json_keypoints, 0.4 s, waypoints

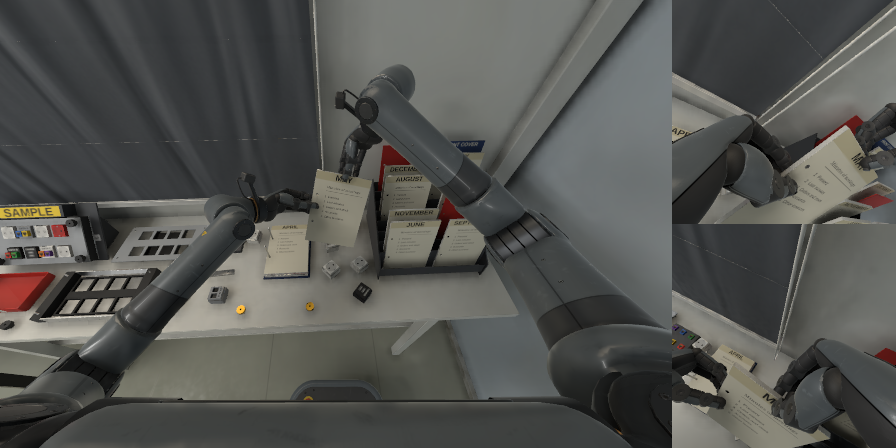R 598 -25 352, -42 27 -87, 91 10 -41, 0, tips 17 39 123, 24 55 125, 6 55 124, -13 55 120. L 562 63 282, 1 -97 -24, -91 -11 40, 3, tips 16 -36 125, 24 -56 125, 6 -56 125, -13 -56 122. Base. Head 0 50. Camera 127 0 721, 64 0 -77, 0 -100 0
{"right": {"points": [648.1, -57.2, 456.1, 588.5, -25.7, 356.4, 606.7, -23.7, 348.1], "thumb": [16.8, 38.7, 123.1], "index": [24.2, 55.4, 125.0], "middle": [5.6, 55.0, 123.8], "ring": [-13.3, 54.7, 120.2]}, "left": {"points": [561.2, 179.0, 311.5, 551.7, 61.4, 286.9, 572.7, 63.9, 277.6], "thumb": [16.2, -36.3, 124.5], "index": [24.3, -56.3, 124.7], "middle": [5.6, -55.6, 125.3], "ring": [-13.3, -55.8, 121.5]}, "base": [0.0, 0.0, 0.000], "head": [-0.002, 0.880]}

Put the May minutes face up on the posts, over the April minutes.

{"right": {"points": [648.3, -57.4, 456.3, 586.4, -25.9, 357.6, 608.8, -23.4, 347.5], "thumb": [16.5, 35.9, 122.8], "index": [24.2, 57.6, 125.1], "middle": [5.6, 57.8, 124.0], "ring": [-13.3, 57.1, 120.3]}, "left": {"points": [561.7, 178.6, 311.5, 553.6, 61.2, 286.2, 571.8, 63.4, 278.1], "thumb": [20.1, -63.4, 113.4], "index": [23.1, -43.5, 119.2], "middle": [5.6, -47.2, 121.5], "ring": [-13.3, -53.4, 120.3]}}
